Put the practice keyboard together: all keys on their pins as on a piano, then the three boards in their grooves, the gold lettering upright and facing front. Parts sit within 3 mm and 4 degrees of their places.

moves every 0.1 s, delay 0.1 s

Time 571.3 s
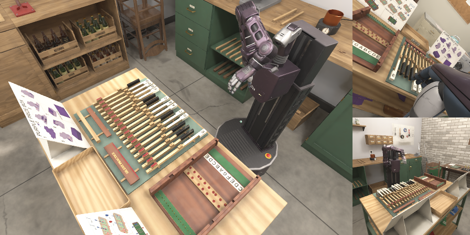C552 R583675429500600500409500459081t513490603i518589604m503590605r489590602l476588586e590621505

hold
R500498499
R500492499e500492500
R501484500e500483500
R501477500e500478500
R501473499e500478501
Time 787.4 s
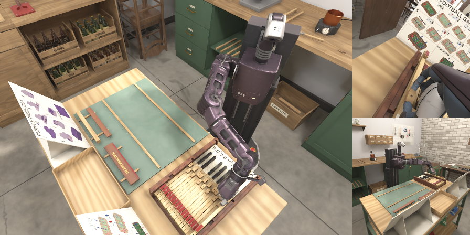C552 R559716312508599489423499436011t514522591i515555592m506538554r491535549l482535544e541660391

hold
R501499502499499500500
R501502502
R500506502500500499500
R500510501501500499500
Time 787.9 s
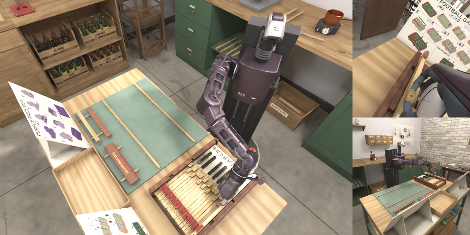C552 R559718312509599489424500435011t514522591i515555592m506538554r491535549l482535544e540661392

R500510501
R501507501
hold
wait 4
R501499501
R501499502
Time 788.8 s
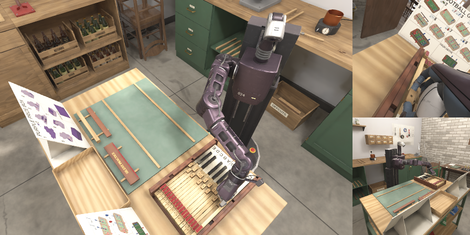C552 R559720313509599489424500435011t514522591i515555592m506538554r491535549l482535544e540663391

hold
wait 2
R500500500
R500502500500501499500
R501504500501501499500
R501505500501500499500
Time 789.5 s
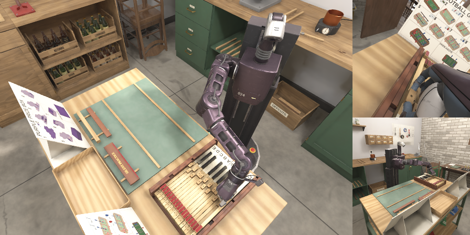C552 R558722313510599490423501436011t514522591i515555592m506538554r491535549l482535544e540663391

R501508500
R501510501
R502510501499500501500
R502509501498500502500
hold
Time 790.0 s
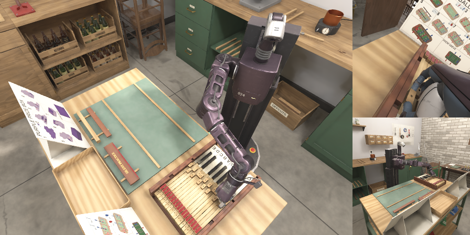C552 R559726312510599489423501436011t514522591i515555592m506538554r491535549l482535544e541667391

hold
R500500501
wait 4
R500500501
hold
hold
Rt499501500i500497499
Rt499500500i500499500
Rt500498500i500502500
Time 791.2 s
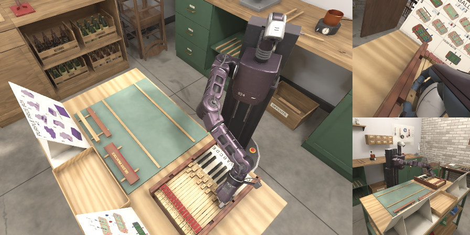C552 R559727313509599489423500436012t514522591i515555592m506538554r491535549l482535544e540667391

Rt500495501i500504500
Rt499491500i499510500m500500502r500500502l500500501
Rt498491499i498510499m500499505r500499504l500500502
Rt498493499i499508499m500500505r500500503l500500503
Rt498496499i499505499m500500505r500500503l501498504
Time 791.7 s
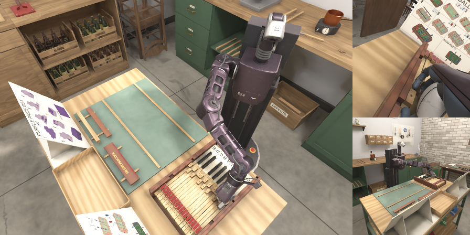C552 R559727313509599489423500436028t513511590i513567591m506537559r491535552l482534547e540667391

Rt499501500i499501500m499500504r500499504l501498504
Rt500503500i500497500r500499503
R501495501t500505499i501494499m500500498r500500499l500501499
R501487501l501500498
R500477500t500504500i500496500l501500498
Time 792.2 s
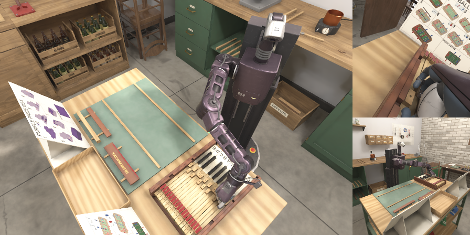C552 R559724313509599489423500436021t513515590i514562590m505537559r492534553l482533548e540666391

R500469500t500503500i500497500m500500497r500500498l500500498
R501469501t500499501i499503501m500500503r500500502l500500502
R501474501r500499502
R501482500l500500502
Ri500501500r500500501l500500501
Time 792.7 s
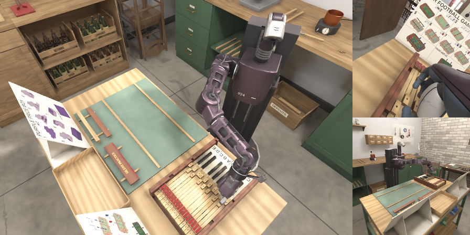C552 R558711313509599488423499436023t513515591i513564591m505537562r492533554l482533549e539659392

Rt500499500
hold
R501499501
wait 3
R501499500
hold
hold
R501499501
hold
Rt500499502i500502504m500500503
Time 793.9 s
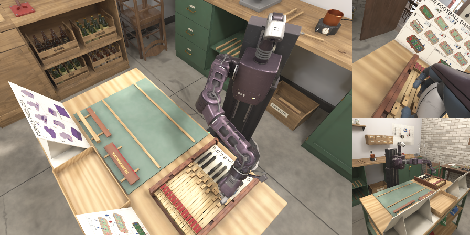C552 R559711313509599488423500436024t513514591i513564591m505537562r492534555l482533550e539658392

Rt501492510i501511512m499503519
Rt500484513i502520512m499522536
Rt498479509i506520507m499544537
Rt500484503i505512501m501543522
Rt500492500i504504500m501528506
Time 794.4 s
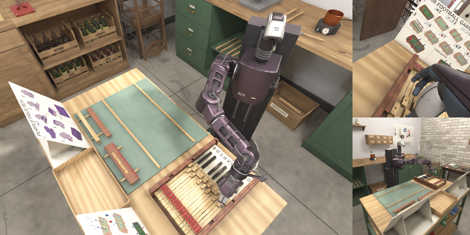C552 R559711313509599488423500436079t513492604i519589604m505579606r492534555l482533550e539658392

Rm501514500
Rt500498499m500508499
Rm500505500
R500500501t500508501i500495501m500494500
R493500506t499517501i500488501m500488500
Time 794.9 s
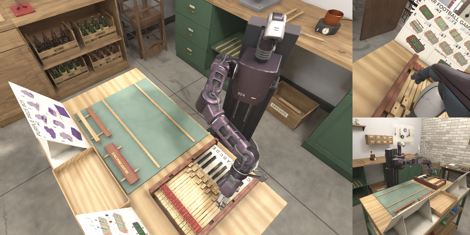C552 R559711313509599488423499436081t513492603i520588605m505588605r492534555l482533550e539658392

R484499511500500501500t499516501i500487501m500488500
R471499519501500501500t500512500i500489500m500488500e471491515
R461499525501500501500t500513500i500489500m500488500e463487522
R455499529501500501500t500508500i500490500m500488500e462483526
R454499529501500501500t500506500i500490500m500493500e464486528
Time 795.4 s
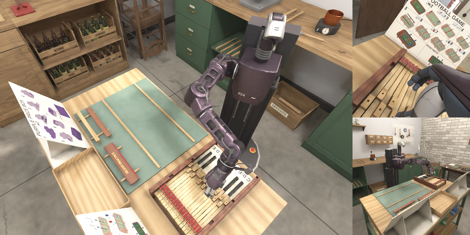C552 R542711323507599489424499436041t513514605i520568606m505567605r492534555l482533550e523653401

R453499530502500501500t500503500i500495500m500495500e464493530
R454500529502500501500t500500499i500499500m500499500e467496531
R454500530t500505499i500497499m500496499r500500499l500500499
R454500530502500501500t500501500m500499500r500500501l501500500
R454499529t500505499i500496499m500497499r500500499l500500499
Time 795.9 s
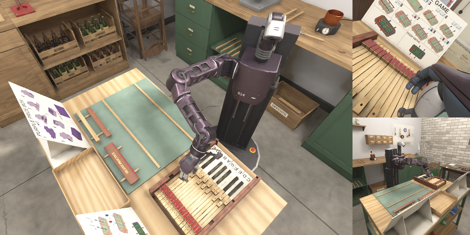C552 R514711340506599492424499435030t513518604i520560605m505561605r492534555l482533550e505651419

R454499529501500502500t500498500i500501500m500501500r500500501l500500501
R455499529501500502500t500499501i500501501m500500501
R455499529502500501500t500498501m500500501
R454499529502501501500
R454499529e488502533
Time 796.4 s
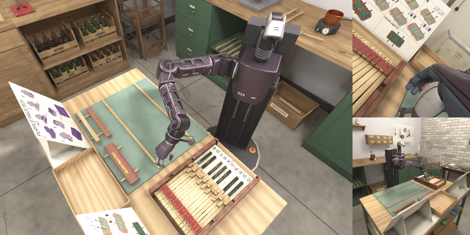C552 R491711354504600494423499436031t513517605i520561606m505561606r492534556l482533550e494654438

R455499529501500501500
R455499529501500502500
R454500530501500502500
R454500530501500501500
R454499529501500501500e497503523
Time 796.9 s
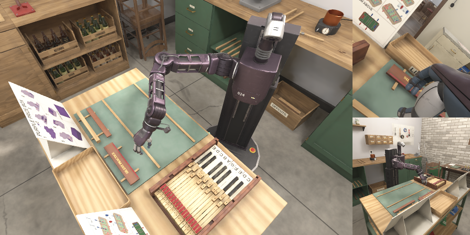C552 R465711370502600495424499436031t513517605i520561606m505561606r492534556l482533550e490657454

R454499529501500502500
R454498529501500502500
R454499529502501501500
R454499529501501501500
R455500529501500502500
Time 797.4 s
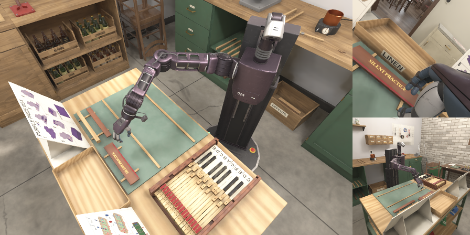C552 R437711387500600498423499436031t513517605i520561606m505561606r492534556l482533550e489659461

R456502528501500502500
R461506525501500502500
R475512516
R489516507e501505493
R498511502e499503495
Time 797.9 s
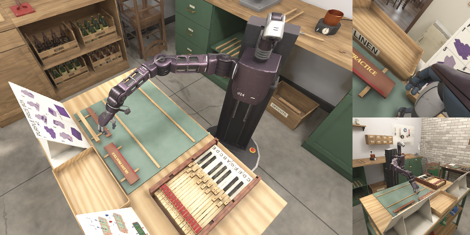C552 R423716396499600499423498436031t513517605i520561606m505561606r492534556l482533550e489664458

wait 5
R502499500
hold
R502499500
hold
R502499500
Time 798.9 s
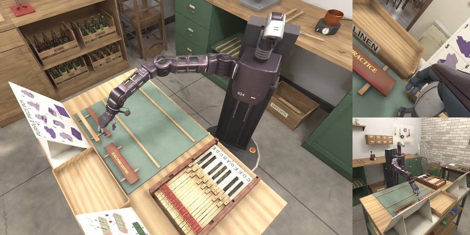C552 R423717396498600499423498436031t513517605i520561606m505561606r492534556l482533550e489664458

hold
B499497500
B495488500
B490475500
R500500503500500500500 B485463500
B482455500
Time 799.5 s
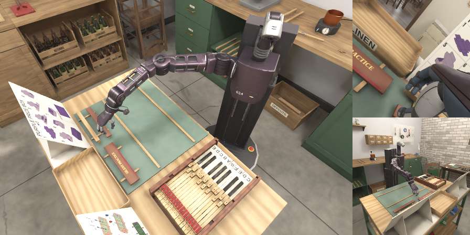C552 R418717402498600499423498436031t513517605i520561606m505561606r492534556l482533550e482664466

R500500501 B481452500
B481452500
B483458500
B487468500
B492479500
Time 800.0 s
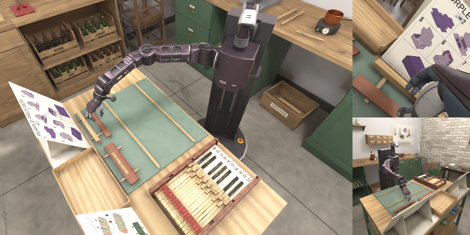C552 R399717422498600499423498436031t513517605i520561606m505561606r492534556l482533550e465664485

hold
hold
hold
hold
hold
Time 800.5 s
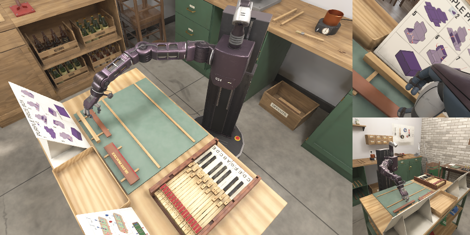C552 R398717424498600499423498436031t513517605i520561606m505561606r492534556l482533550e463664486

hold
hold
R502500500
R501507501
R501516501
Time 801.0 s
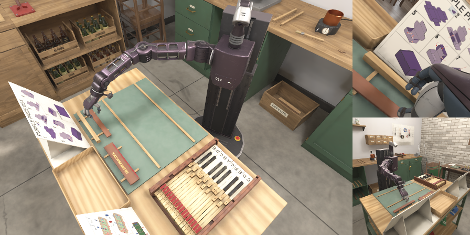C552 R397719424498600499423498436031t513517605i520561606m505561606r492534556l482533550e463664486

R501523501
R501526502
R500524502
R501521501
R504516502
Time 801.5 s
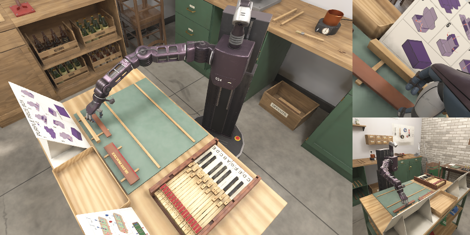C552 R397731425498600499423498436031t513517605i520561606m505561606r492534556l482533550e464671484

R507511504
R510505508
R511500509
R510499507
R507499504
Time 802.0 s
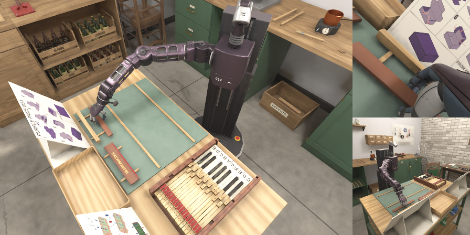C552 R400734428498600499423498436030t513518604i520561606m505561606r492534556l482533550e463670490

R504500502
Rt500499500
R500499499
R498499497
R495499495
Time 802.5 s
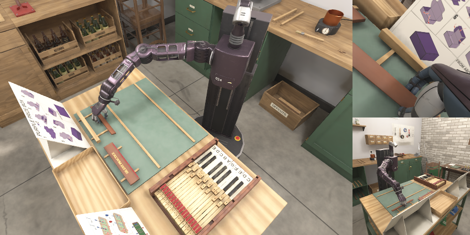C552 R401734428498600499423498436031t513517604i520561606m505561606r492534556l482533550e463670490

R494499495
R496499495
Rt500501500
R500500499
R501500500
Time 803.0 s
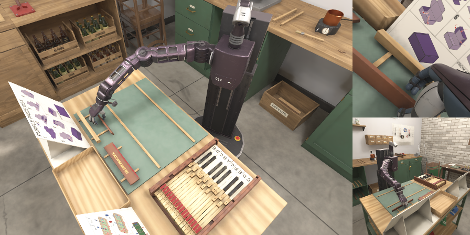C552 R399734426498600499423498436032t513516605i520561606m505561606r492534556l482533550e463671486

R503499501t500502500
R503500502
Rt500502500
R502500501
Rt500501500
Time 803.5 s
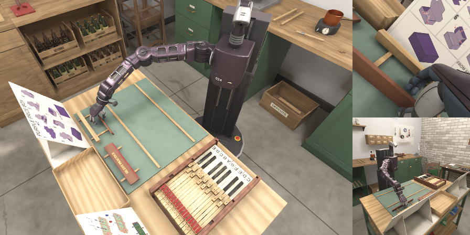C552 R399734426498600499423498436030t513518605i520561606m505561606r492534556l482533550e463671487

hold
R502499500t500505500i500494500m500494500
R505496500
R507493500t500505500i500493500m500494500e500492507
R507491500t500499500i500493500m500494500e499491505
R507492499t500497500i500493500m500494500
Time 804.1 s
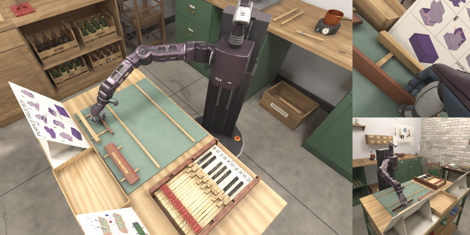C552 R401732426498600499423498436018t513523605i520553606m505553606r492534556l482533550e463668489

R506495498i500493500m500494500
R506498498i500493500m500494500
Ri500493499m500494499
R503499501m500494499
R503499502t500507499i499496499m500498499r500500499l500500499
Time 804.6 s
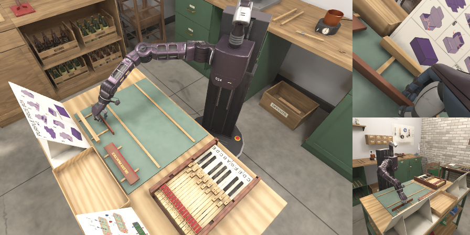C552 R403731426498600499423498436011t512520605i520542605m505544605r492534556l482533550e463667490

R503499502t500507500i500499500m500498500r500500499
Rt500507500
Rt500503500i499497499
Rt501507498i498494498m500497498r500500499l501500499
Rt501511496i498492496m500494496r500500497l501500498
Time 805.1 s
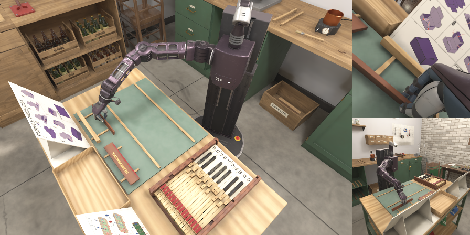C552 R403731426498600499423498436005t513524605i519542605m505543605r492534555l482533549e463667491

Ri498493497m500495497l502499499
hold
Rl501499500
Rl501499500
hold
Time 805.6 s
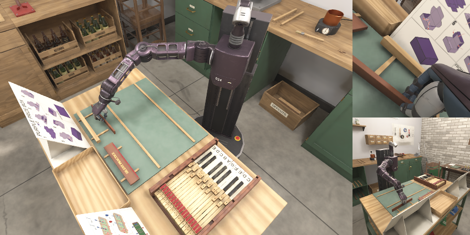C552 R403731426498600499423498436004t512525604i519541605m506542604r492533552l484531548e463667491

hold
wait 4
R502490500
R502479500
R502470500
R503465499
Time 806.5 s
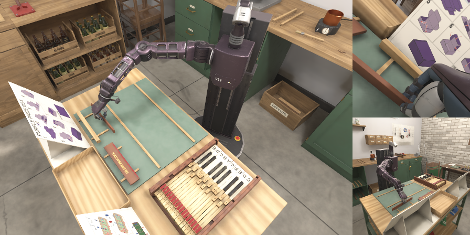C552 R404726426498600499423498436004t512525604i519541605m506542605r492533552l484531548e463665493

R511465495501500499500
R521470489502500498500
R532481482502500497500
R540491477503501496500e501490493
R544498475504501496500e501490488
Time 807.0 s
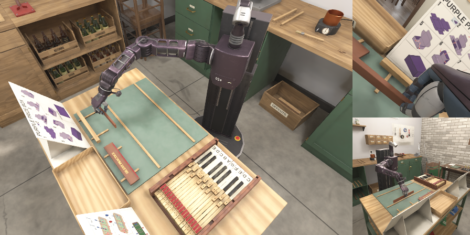C552 R416712419502600502423503436004t512525604i519541605m506542605r492533552l484531548e463659493

R545499474504500496500
R545500475503500496500
R544499476503501496500
R545499475503501495500
R545499475503500495500e504491474
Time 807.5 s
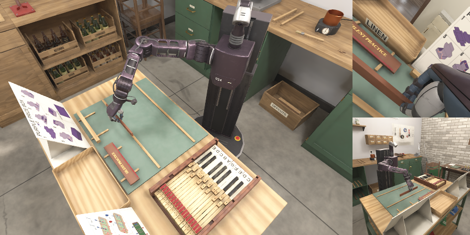C552 R440712406509599508423512438004t512525604i519541605m506542605r492533552l484531548e464656484

R545500475504500496500e506490472
R545499475504500496500e507493471
R545499475503500496500e508495470
R544499475503501496500e510495469
R545499475503501496500e513493467
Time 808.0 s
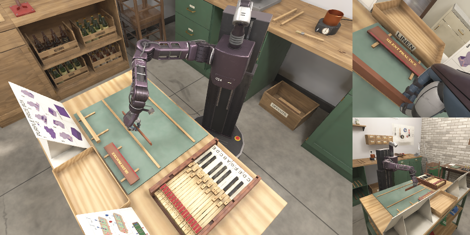C552 R464712393517598514424522439004t512525604i519541605m506542605r492533552l484531548e468652468

R545499475503500496500
R544499475503500496500
R545500475503501495500e521491465
R544500476503501496500e524490465
R545499475503500496500e526494465
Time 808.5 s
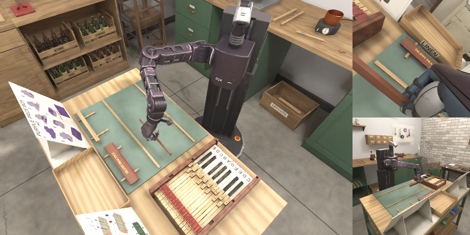C552 R485712380524595519425531442004t512525604i519541605m506542605r492533552l484531548e479648449

R545499475503500496500e529494467
R545499476503500496500e531496467
R545499476503501496500e532501468
R544500476503501496500e535501470
R545500475503501496500e538503472
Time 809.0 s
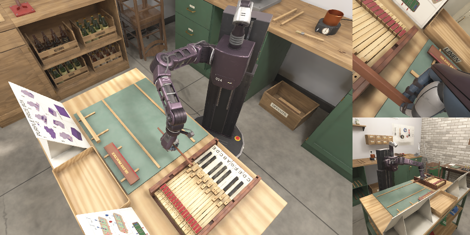C552 R511712366532591526427541445004t512525604i519541605m506542605r492533552l484531548e496647432

R545499475503500496500e540509472
R544499476503500496500
R542500477502500496500
R532503483502501497500
R520507490e522518489
